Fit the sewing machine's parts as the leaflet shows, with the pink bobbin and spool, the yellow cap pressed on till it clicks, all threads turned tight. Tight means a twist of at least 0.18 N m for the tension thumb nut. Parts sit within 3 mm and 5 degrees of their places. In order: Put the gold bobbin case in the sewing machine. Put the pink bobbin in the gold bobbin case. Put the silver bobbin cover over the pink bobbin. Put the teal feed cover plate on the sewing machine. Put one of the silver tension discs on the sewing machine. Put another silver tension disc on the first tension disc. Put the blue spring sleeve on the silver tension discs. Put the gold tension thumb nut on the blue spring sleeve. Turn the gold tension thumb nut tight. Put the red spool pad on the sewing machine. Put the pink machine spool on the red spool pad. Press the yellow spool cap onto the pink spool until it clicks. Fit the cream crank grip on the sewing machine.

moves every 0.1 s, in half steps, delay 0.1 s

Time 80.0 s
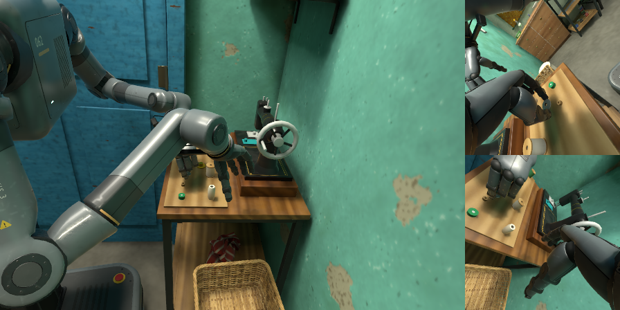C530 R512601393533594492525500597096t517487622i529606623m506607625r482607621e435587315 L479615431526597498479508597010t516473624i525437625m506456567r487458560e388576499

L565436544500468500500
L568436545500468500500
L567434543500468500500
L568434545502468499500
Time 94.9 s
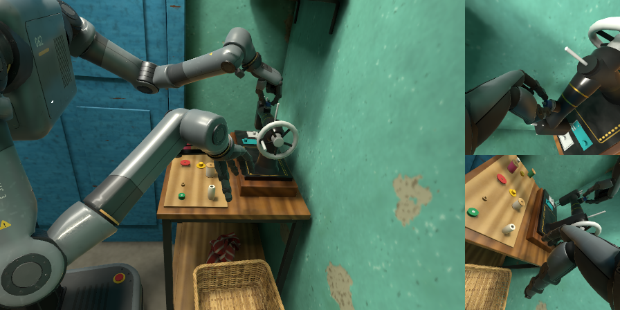C530 R512601393533594492525500597096t517487622i529606623m506607625r482607621e435587315 L539568473511594533401512500007t517470624i525437625m506456565r487458558e433563485

Lt500505500i500497500m500500504r500501503
Lt500503500m500500506r500501505
Lm500500507r500502506
Lm500500505r500501505
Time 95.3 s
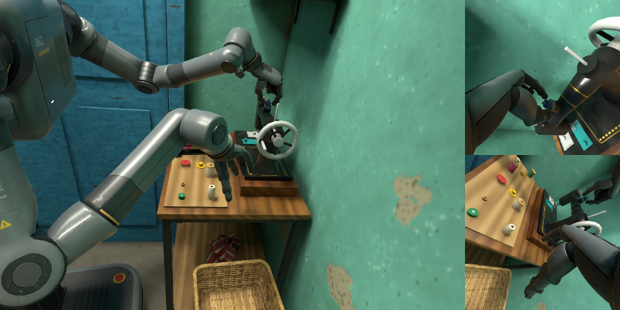C530 R512601393533594492525500597096t517487622i529606623m506607625r482607621e435587315 L539568473511594533401512500012t517474624i525434625m506456570r487459562e433563485

Lm500500504
Lr500500502
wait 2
Lt500501500i500498501m500500501
Lt500509501i501488502m500499511
Lt500523502i502474502m500485535
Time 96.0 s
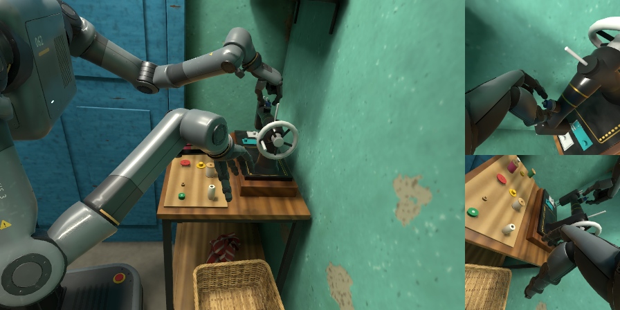C530 R512601393533594492525500597096t517487622i529606623m506607625r482607621e435587315 L539568473511594533401512500013t517474624i525433625m506456575r487460566e433563485

Lt500533499i503469499m500462546
Lt500530497i503473496m500442537
Lt500519496m500455516
Lm500472502
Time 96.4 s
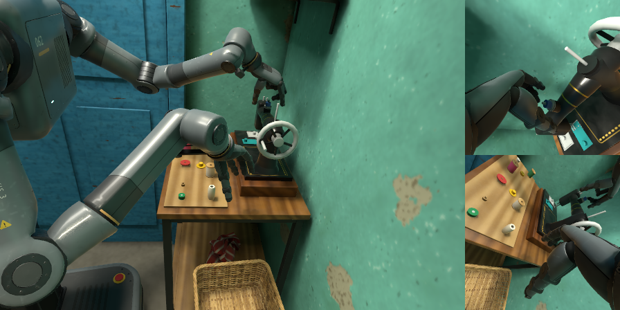C530 R512601393533594492525500597096t517487622i529606623m506607625r482607621e435587315 L539568473511594533401512500076t517504624i528401626m506423623r487460566e433563485

Lm500488499
Li500499500
hold
L500490500t500489502i499509502m500505500
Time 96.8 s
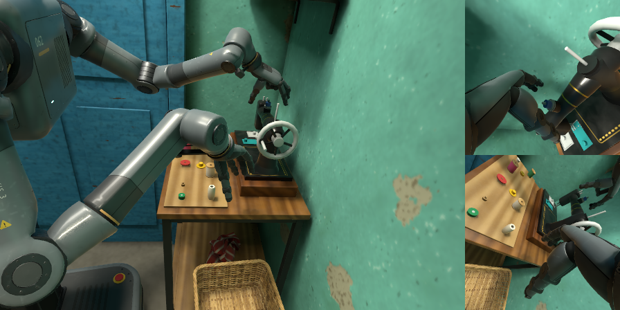C530 R512601393533594492525500597096t517487622i529606623m506607625r482607621e435587315 L539568473511594533401512500096t517513622i529394623m506393625r487460566e433563485

L497464499t500484502i499511502m500511500
L484448499t500483502i499511501m500511500
L452454501496494500500t500488500i499510499m500511500
L426482507491488500500t500489500i499509500m500511500
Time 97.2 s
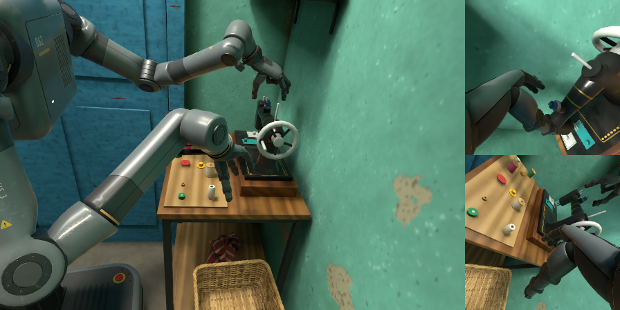C530 R512601393533594492525500597096t517487622i529606623m506607625r482607621e435587315 L536561472511594532401512500076t517497624i528406625m506404625r487460566e433562487

L416524520487486502500t500488500i499510500m500511500
L421558533486486504500t500488500i499511500m500512500
L429574541486484504500t500496500i499510500m500512500
L434580542488484503500t500498500i500505500m500507500
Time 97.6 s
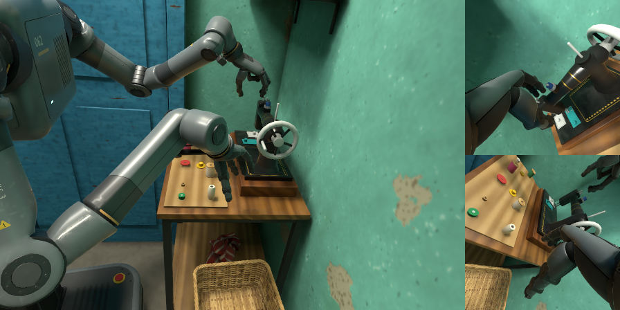C530 R512601393533594492525500597096t517487622i529606623m506607625r482607621e435587315 L519567477508597525401511489049t517483624i527419625m506418625r487460566e419572490

L436580543488484503500t500498500i500505500m500506500
L435580544487484502500
L436580543487486502500t500499499m500502499
L436580543488486503500t500494499i500505499m500504499r500500498
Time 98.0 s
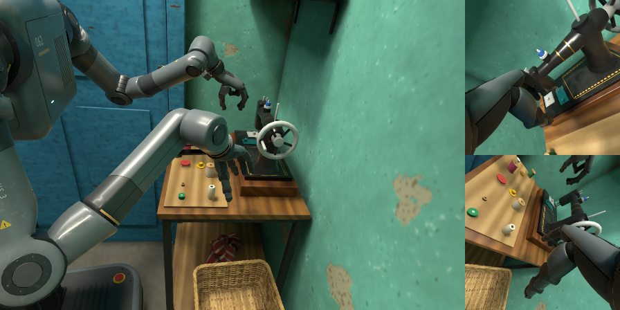C530 R512601393533594492525500597096t517487622i529606623m506607625r482607621e435587315 L505584486505599516403508477040t517481624i526425625m506425625r487460566e399581490

L436580543488486503500t500499500i500501500m500501500r500500501
L436580543488486503500r500500501
L436580543489486501500
L438580543489484501500i500499500m500499500
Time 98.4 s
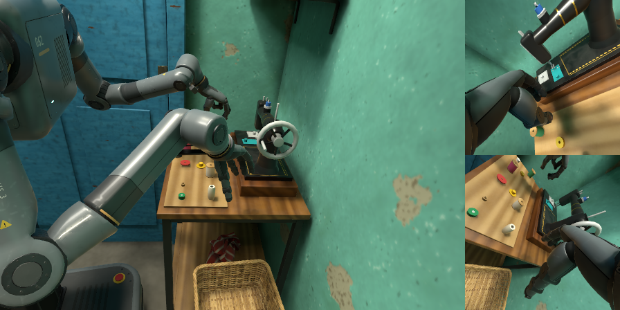C530 R512601393533594492525500597096t517487622i529606623m506607625r482607621e435587315 L491601495502600508406504466037t517480624i526427625m506427625r487460567e380585488

L440576542490486502500
L450572535490488502500
L469564519
L488546508498498501500
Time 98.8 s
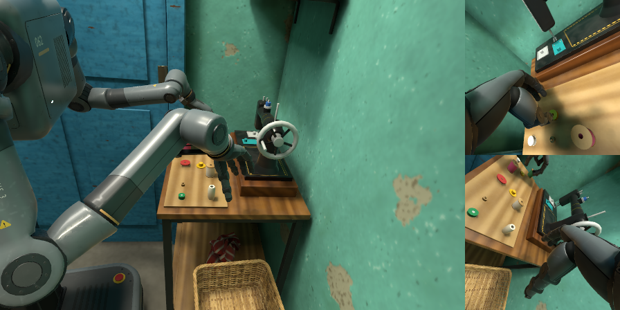C530 R512601393533594492525500597096t517487622i529606623m506607625r482607621e435587315 L479617502500600500410500457038t517480624i526426625m506426625r487460567e369586483

L498524501
hold
hold
hold
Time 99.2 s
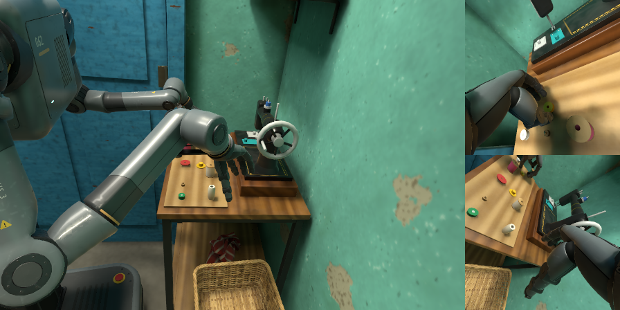C530 R512601393533594492525500597096t517487622i529606623m506607625r482607621e435587315 L479622503500600500410500457038t517480624i526426625m506426625r487460567e368586483

hold
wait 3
L498510501t500498500i500502500m500501500
L498520501t500492499i500504499m500503499r500500499
L500524500t500498500i500502500m500501500r500501500
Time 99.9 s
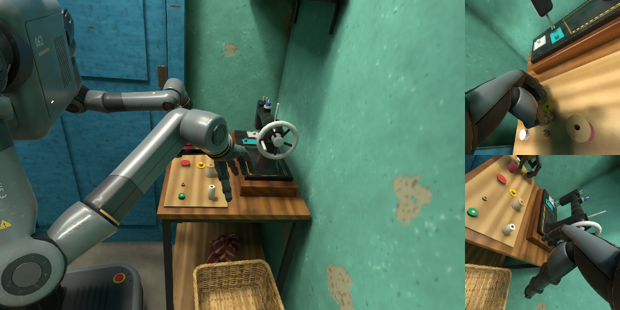C530 R512601393533594492525500597096t517487622i529606623m506607625r482607621e435587315 L478624503500600500410500457034t517478624i526428625m506427624r487460567e368587482

L501520502t500493498i500504499m500504499r500500499
L500512500t500502500i500500501m500501500r500500501
hold
Li500498500m500499501
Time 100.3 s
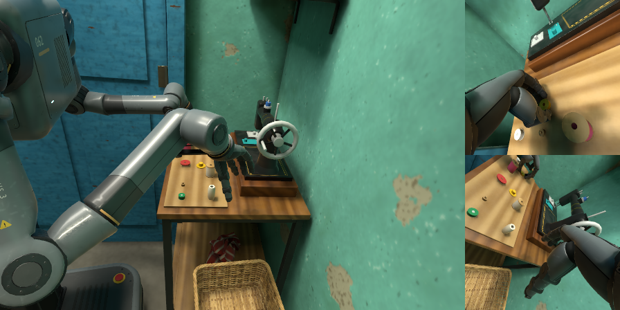C530 R512601393533594492525500597096t517487622i529606623m506607625r482607621e435587315 L479627503500600500410500457030t517476623i526429625m506429624r487460567e368587482

Lt500499501i500504500m500502501
Lt500496500i499507499m500504500
Lt500495500i499505500m500505500
Lt500495500i499506500m500505500
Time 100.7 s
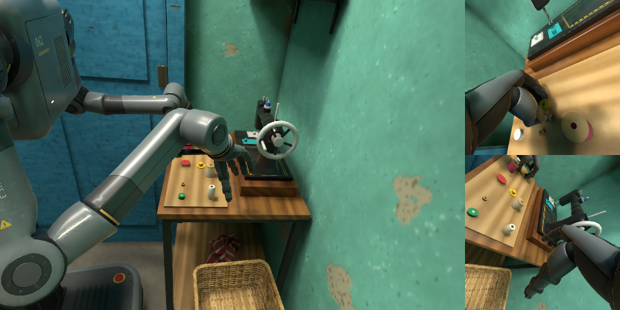C530 R512601393533594492525500597096t517487622i529606623m506607625r482607621e435587315 L479627503500600500410500457024t517474624i525434625m506433625r487460567e368587482

Lt500496500i500505500m500505500
Lt500499500i500503500m500505500
Lt500501500i500500499m500505500
Lt500495499i500503499m500501499r500500499
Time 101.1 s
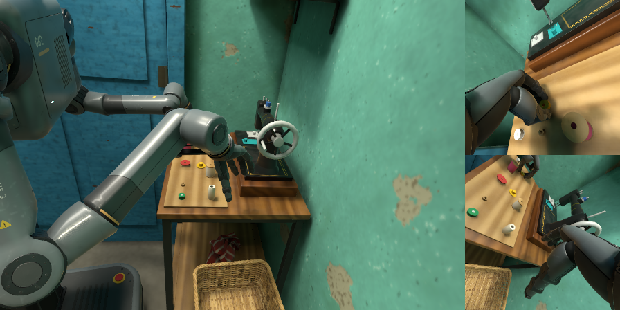C530 R512601393533594492525500597096t517487622i529606623m506607625r482607621e435587315 L479627503500600500410500457020t517473624i525437625m506437625r487460567e368587482

Lt501488497i500506498m500502498r500500497
Lt501486497i499507499m500503498
Lm500505498r500500497
Lt502489497r500500497
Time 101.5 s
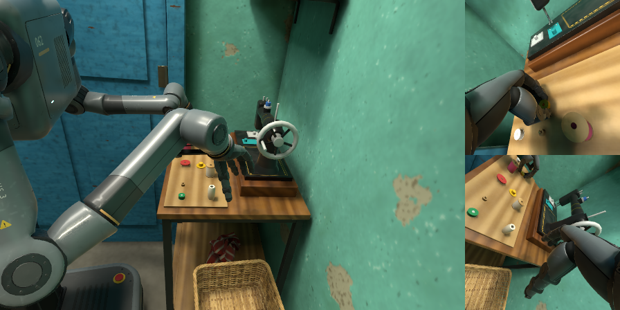C530 R512601393533594492525500597096t517487622i529606623m506607625r482607621e435587315 L479627503500600500410500457018t516471624i525437625m506437624r487460564e368587482

Lr500500497
Lr500500497
hold
Lr500500497
L500492500
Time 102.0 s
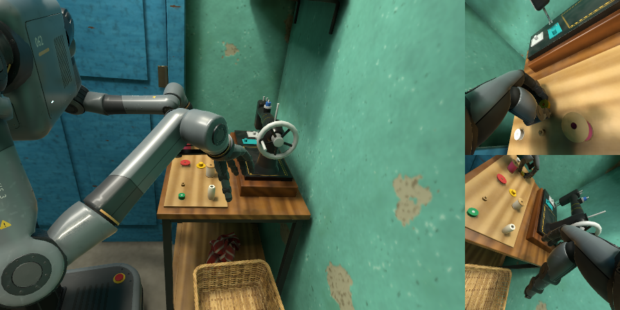C530 R512601393533594492525500597096t517487622i529606623m506607625r482607621e435587315 L479627503500600500410500457018t517471623i525437625m506437624r487460561e368587482

L500484500
L504472500r500499498e504496514
L509462496500498500500e511496515
L524444486500492500500
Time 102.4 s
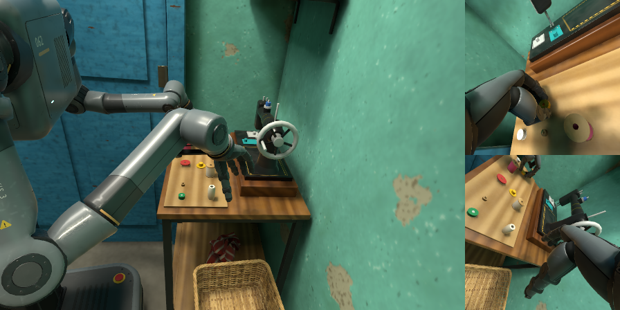C530 R512601393533594492525500597096t517487622i529606623m506607625r482607621e435587315 L479623503500600500410500457018t517471623i525437625m506437624r487459558e369586484

L543428478500488500500i499507497r500499499
L555420472500484500500
L560416467500482500500
L563414466500482500500r500499500
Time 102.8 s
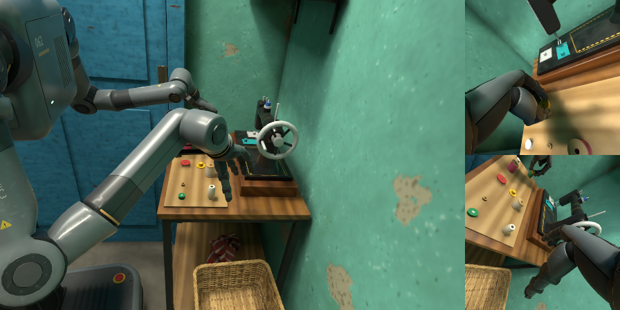C530 R512601393533594492525500597096t517487622i529606623m506607625r482607621e435587315 L487610499500600500414500450018t517471623i525437625m506437624r487458557e379587484

L563416466501482502500t501487497i499508498m500505498
L563418466501482502500t502485496i499509498m500506498
L565420465500484500500
L567422464500484500500i499509497
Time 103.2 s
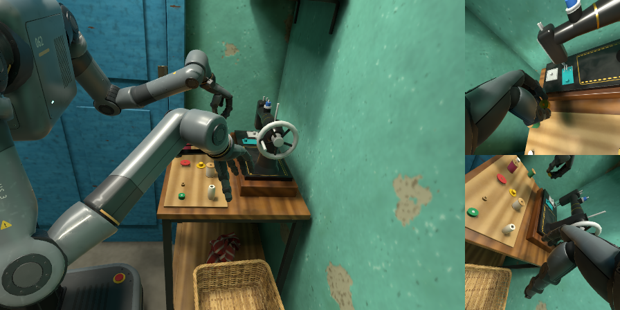C530 R512601393533594492525500597096t517487622i529606623m506607625r482607621e435587315 L502590491500600500422500437017t516471623i525438625m506437624r486457557e407584482

L569424463502482499500
L572426461502482499500
L574430460500484500500
L576434459500484500500
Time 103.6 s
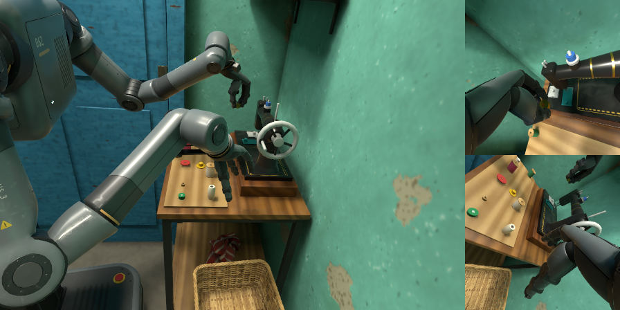C530 R512601393533594492525500597096t517487622i529606623m506607625r482607621e435587315 L517574483500600500431500427017t516471623i525438625m506437624r486457557e429573477

L576436459501484497500e583430469
L571440459501484497500
L565450465502486499500
L545480474500490500500
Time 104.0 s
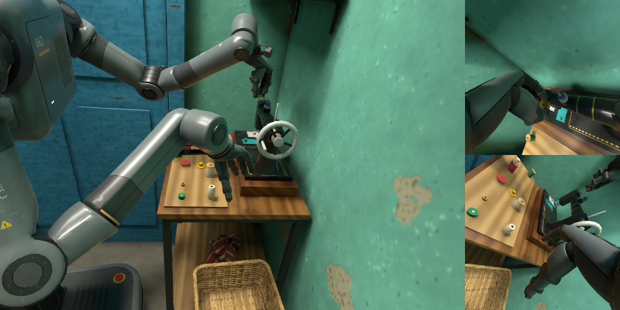C530 R512601393533594492525500597096t517487622i529606623m506607625r482607621e435587315 L534561475500600500441500420017t516471623i525438625m506437624r486457557e445558469

L524506486
L510514498
hold
L498500501
